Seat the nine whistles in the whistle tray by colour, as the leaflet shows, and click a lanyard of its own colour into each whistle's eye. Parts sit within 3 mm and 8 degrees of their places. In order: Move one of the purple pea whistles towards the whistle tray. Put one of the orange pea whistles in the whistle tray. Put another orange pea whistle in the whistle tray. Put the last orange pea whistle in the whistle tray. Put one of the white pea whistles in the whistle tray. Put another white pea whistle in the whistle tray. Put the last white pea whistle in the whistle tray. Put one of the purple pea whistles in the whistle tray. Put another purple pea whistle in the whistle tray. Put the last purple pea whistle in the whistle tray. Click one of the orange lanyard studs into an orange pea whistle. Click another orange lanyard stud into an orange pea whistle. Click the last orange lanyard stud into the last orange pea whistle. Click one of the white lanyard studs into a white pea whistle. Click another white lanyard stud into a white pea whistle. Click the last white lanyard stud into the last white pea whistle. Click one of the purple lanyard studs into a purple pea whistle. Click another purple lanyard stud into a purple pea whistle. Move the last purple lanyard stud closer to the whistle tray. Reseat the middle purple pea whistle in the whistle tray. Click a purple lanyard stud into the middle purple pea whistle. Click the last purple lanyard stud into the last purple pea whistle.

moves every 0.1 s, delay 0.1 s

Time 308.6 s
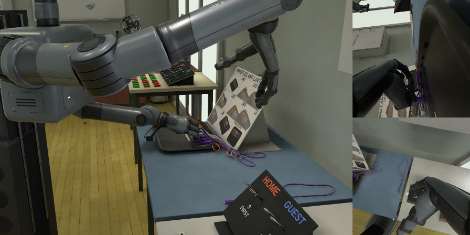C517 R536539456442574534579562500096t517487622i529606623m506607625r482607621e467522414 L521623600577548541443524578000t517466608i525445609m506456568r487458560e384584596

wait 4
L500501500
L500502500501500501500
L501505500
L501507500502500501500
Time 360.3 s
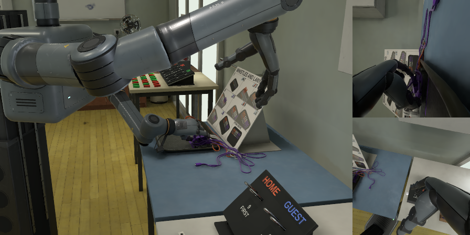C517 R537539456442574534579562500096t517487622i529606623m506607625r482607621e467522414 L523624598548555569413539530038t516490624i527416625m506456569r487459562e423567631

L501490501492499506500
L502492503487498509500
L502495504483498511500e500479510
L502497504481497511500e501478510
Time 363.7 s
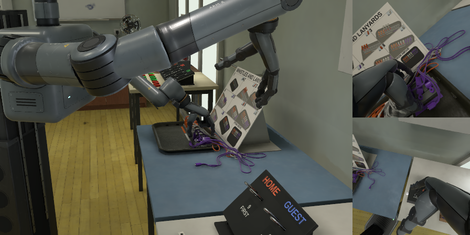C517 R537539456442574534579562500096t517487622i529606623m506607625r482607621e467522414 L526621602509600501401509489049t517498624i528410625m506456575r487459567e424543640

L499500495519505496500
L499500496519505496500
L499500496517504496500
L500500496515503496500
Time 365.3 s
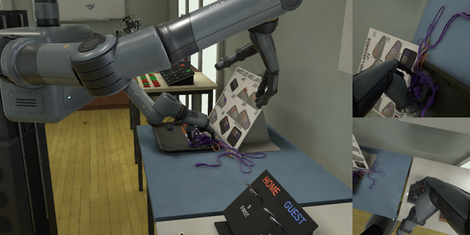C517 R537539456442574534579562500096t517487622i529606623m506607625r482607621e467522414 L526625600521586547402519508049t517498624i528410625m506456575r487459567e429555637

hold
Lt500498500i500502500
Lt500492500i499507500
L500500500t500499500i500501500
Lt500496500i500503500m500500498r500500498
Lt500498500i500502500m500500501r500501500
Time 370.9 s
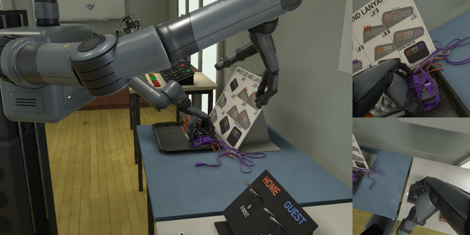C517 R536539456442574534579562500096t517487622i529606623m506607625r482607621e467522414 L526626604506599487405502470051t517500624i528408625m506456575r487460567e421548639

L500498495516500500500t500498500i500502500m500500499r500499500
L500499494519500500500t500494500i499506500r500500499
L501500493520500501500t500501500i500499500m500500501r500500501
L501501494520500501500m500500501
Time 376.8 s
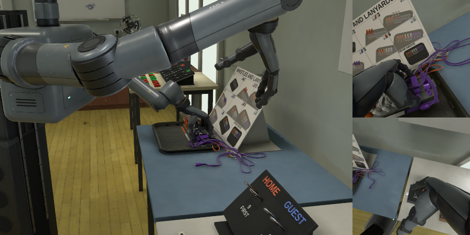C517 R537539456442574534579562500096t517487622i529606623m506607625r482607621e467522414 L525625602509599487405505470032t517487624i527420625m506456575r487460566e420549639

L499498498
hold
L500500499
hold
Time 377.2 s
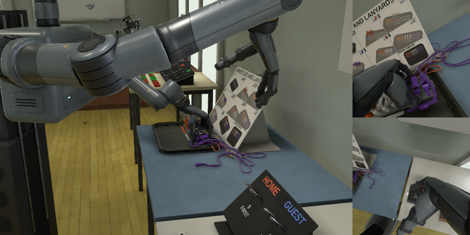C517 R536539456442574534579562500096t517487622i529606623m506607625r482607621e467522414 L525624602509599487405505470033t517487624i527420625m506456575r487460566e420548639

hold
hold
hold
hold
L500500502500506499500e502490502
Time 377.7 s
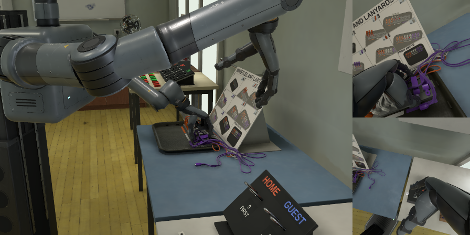C517 R536539456442574534579562500096t517487622i529606623m506607625r482607621e467522414 L525624601509599487405505470033t517487624i527420625m506456575r487460566e420549639

L500500503500512498500
L500500504501514497500
L500501504501513496500
L500501502501509494500
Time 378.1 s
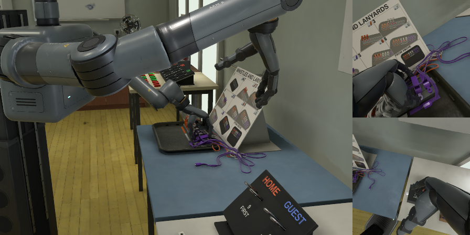C517 R537539456442574534579562500096t517487622i529606623m506607625r482607621e467522414 L525624603510599487402508484033t517487624i527420625m506456575r487460566e421544640

L499502501500505492500
L499502500500501492500
L499501500500498494500
L499501499500496496500
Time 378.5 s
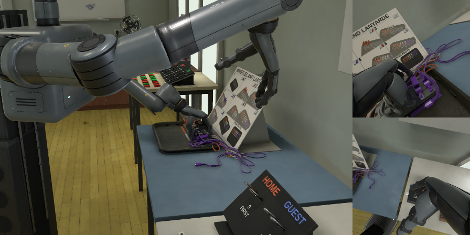C517 R537539456442574534579562500096t517487622i529606623m506607625r482607621e467522414 L525625603519597487402518493033t517487624i527420625m506456575r487460566e415549638

L499501498500495497500
L500501498499495497500
L500501498499496497500
Lt502500500
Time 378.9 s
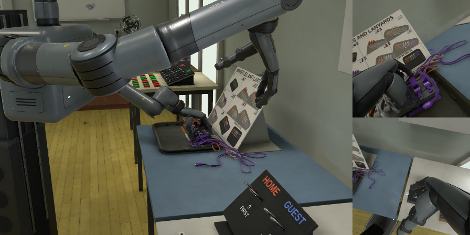C517 R536539456442574534579562500096t517487622i529606623m506607625r482607621e467522414 L525625603525596488404523485034t515488624i527420625m506456575r487460566e410556635

hold
Li500501499
hold
Lt502499500
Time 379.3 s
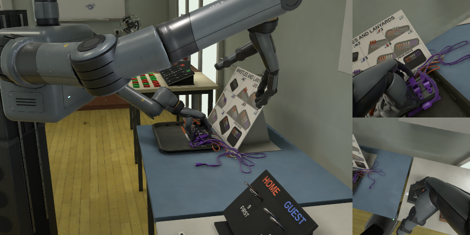C517 R536539456442574534579562500096t517487622i529606623m506607625r482607621e467522414 L525625603526596488404524485034t516488623i527420625m506456575r487460566e408558634

hold
Lt503498500
hold
hold
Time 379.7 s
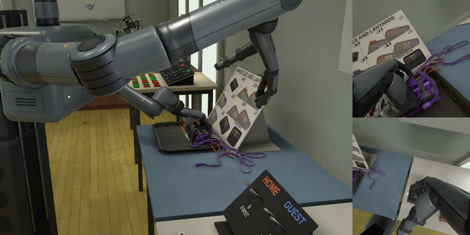C517 R536539456442574534579562500096t517487622i529606623m506607625r482607621e467522414 L525625603526596488404524485034t516488623i527420624m506456575r487460566e408558634

hold
hold
Li500501501
hold
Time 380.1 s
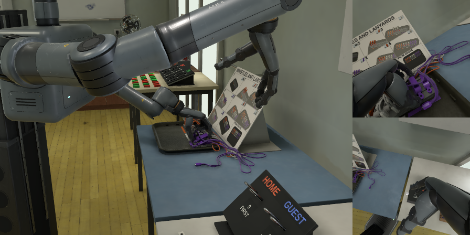C517 R536539456442574534579562500096t517487622i529606623m506607625r482607621e467522414 L525625603526596488404524485034t518488623i527419624m506456575r487460566e408558634

hold
Lt501498500i500502500
Lt499499500
Lt498500500i500500499
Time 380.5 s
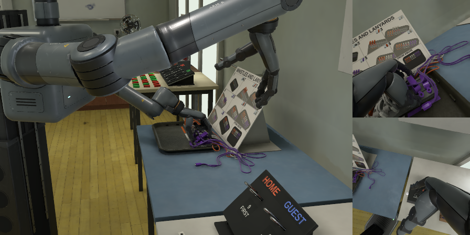C517 R536539456442574534579562500096t517487622i529606623m506607625r482607621e467522414 L525625602526596488404524485032t519487623i526421625m506456575r487460566e408559633

Li500499500
Li500499500
hold
hold
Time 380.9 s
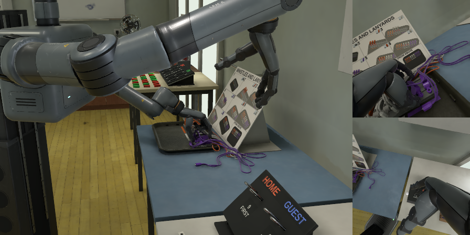C517 R536539456442574534579562500096t517487622i529606623m506607625r482607621e467522414 L525625602526596488404524485033t517487623i527420625m506456575r487460566e408559633

hold
Lt500501500
hold
Lt500504500i500496500
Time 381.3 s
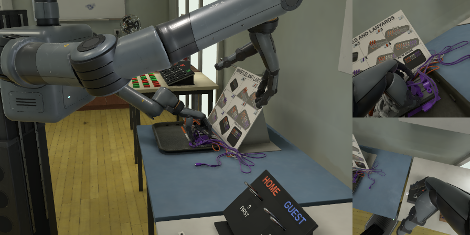C517 R536539456442574534579562500096t517487622i529606623m506607625r482607621e467522414 L525625603526596488404524485033t517487623i527420625m506456575r487460566e408559633

L500499500t500510500i501491500
Lt500512500i501490500
Lt500508500
hold
Lt500503500
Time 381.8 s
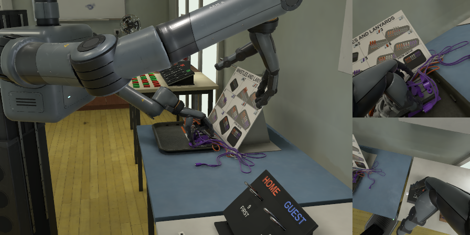C517 R537539456442574534579562500096t517487622i529606623m506607625r482607621e467522414 L525625603526596488404524485046t517496624i527411625m506456575r487460566e408558634

hold
L499500500
L499499500t500503500
Lt500503500
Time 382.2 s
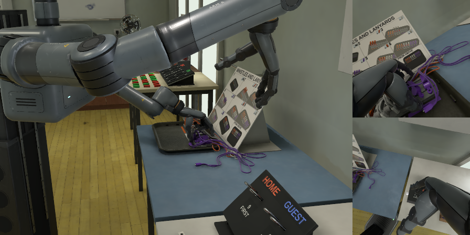C517 R536539456442574534579562500096t517487622i529606623m506607625r482607621e467522414 L525625603526596488404524485048t517497624i528410625m506456575r487460566e408558634

hold
hold
hold
Lt500501499
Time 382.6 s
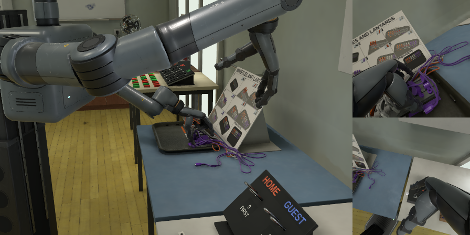C517 R536539456442574534579562500096t517487622i529606623m506607625r482607621e467522414 L525624603526596488404524484050t517500624i528410625m506456575r487460566e408558634

hold
hold
Lt499500500
hold
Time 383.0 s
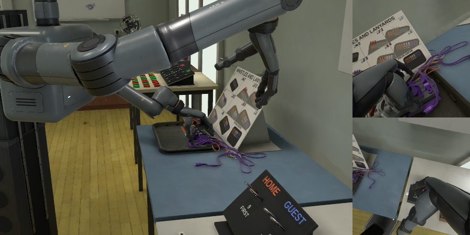C517 R536539456442574534579562500096t517487622i529606623m506607625r482607621e467522414 L525625603526596488404524484051t517500623i528410625m506456575r487460566e408558634

Lt499499500
hold
Lt500499500
hold
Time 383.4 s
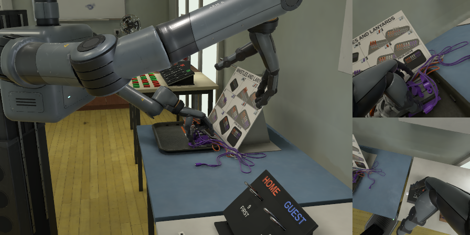C517 R536539456442574534579562500096t517487622i529606623m506607625r482607621e467522414 L525625603526596488404524484050t516499623i528410625m506456575r487460566e408558634

hold
hold
L500500500501499500500t500500501
L500499499503497500500
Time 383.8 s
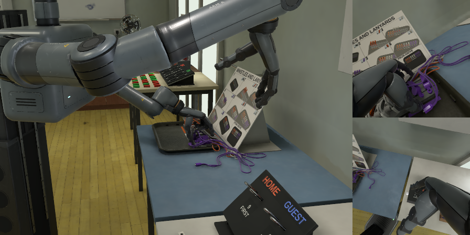C517 R536539456442574534579562500096t517487622i529606623m506607625r482607621e467522414 L525625603526596488404524484049t517498623i528410625m506456575r487460566e408558634

L500498499506495501500
L500498499508493502500
L501499498510492502500
L501499498510491503500
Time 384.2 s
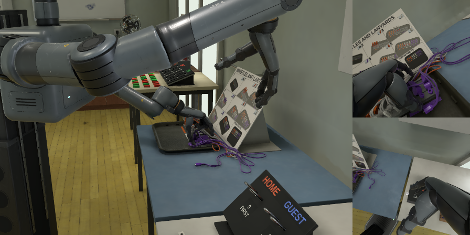C517 R536539456442574534579562500096t517487622i529606623m506607625r482607621e467522414 L525624603525597498405524479049t516499624i528410625m506456575r487460566e409561633

L501498498510490503500
L501498498511491503500
L500499498511491504500
L500499498510491504500e521512495
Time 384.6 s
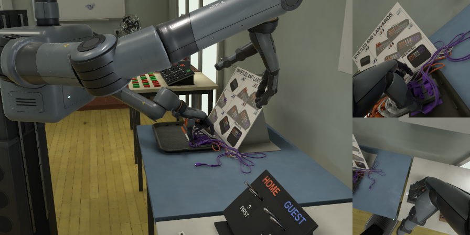C517 R536539456442574534579562500096t517487622i529606623m506607625r482607621e467522414 L525624602520597516408524470049t517498624i528410625m506456575r487460566e415566630

L501498498510490504500
L501499499510490505500
L501499499510491505500
L502499499510491505500
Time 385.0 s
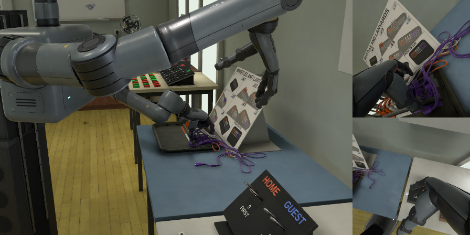C517 R537539456442574534579562500096t517487622i529606623m506607625r482607621e467522414 L525623602510594533411524460049t517498624i528410625m506456575r487460566e423573627

L502499498510491506500
L501499498510491506500
L501499498509490506500
L501499498509490506500
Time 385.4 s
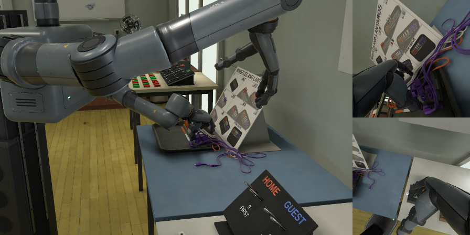C517 R537539456442574534579562500096t517487622i529606623m506607625r482607621e467522414 L525622602497588547416523452049t517498624i528410625m506456575r487460566e433579622

L501499498508492505500
L501500498507493505500
L500500499505495504500
hold
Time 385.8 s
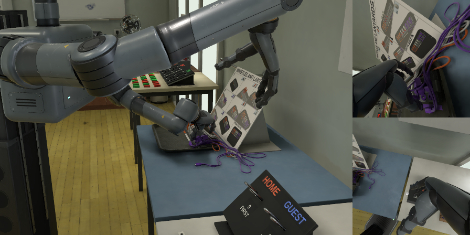C517 R537539456442574534579562500096t517487622i529606623m506607625r482607621e467522414 L525622601484581556421523443049t517498624i528410625m506456575r487460566e442583616

L500501500501499501500
L500503500
L500505500
L500506500
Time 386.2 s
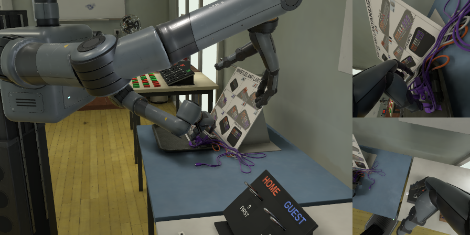C517 R536539456442574534579562500096t517487622i529606623m506607625r482607621e467522414 L525622601481579557422523442049t517498624i528410625m506456575r487460566e443584614

L500506500
L500505500
L500503500
Lt501500499
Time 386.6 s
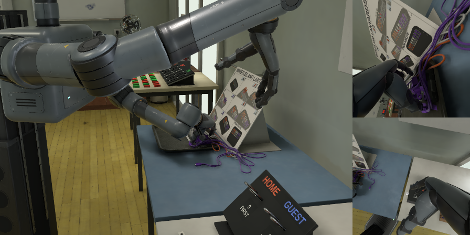C517 R537539456442574534579562500096t517487622i529606623m506607625r482607621e467522414 L525625601481579557422523442049t516498624i528410625m506456575r487460566e443584614

hold
hold
Lt502501500
hold
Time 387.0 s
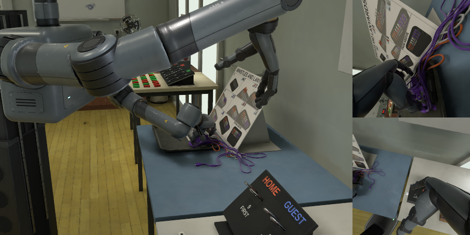C517 R536539456442574534579562500096t517487622i529606623m506607625r482607621e467522414 L525625601480580557422522442049t516498623i528410625m506456575r487460566e443584614

Lt503500500
hold
L499501500
L499503500499500500500
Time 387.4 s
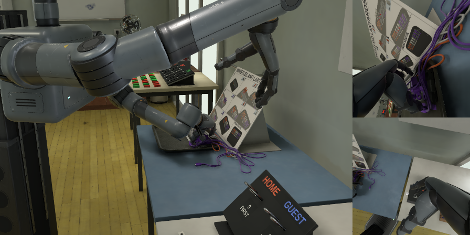C517 R536539456442574534579562500096t517487622i529606623m506607625r482607621e467522414 L525625601480580557422522442049t516498623i528410625m506456575r487460566e443584614

L499504499498501500500t503501501
L499504500
Lt504502501
hold
